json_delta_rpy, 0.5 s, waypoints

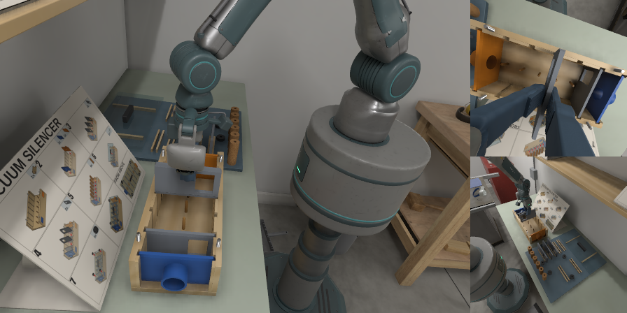R 463 291 171, 0 0 -100, -15 99 0, 8. Base. Camera 353 820 621, 2 -81 -58, -98 -12 14

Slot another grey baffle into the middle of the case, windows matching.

{"arm": {"position": {"x": 0.5, "y": 0.2, "z": -59.9}, "rotation": {"roll": 0.1, "pitch": -0.1, "yaw": -0.5}, "grip": 0.00}, "base": {"forward": -0.3, "left": -0.2, "turn_left": 0.0}}
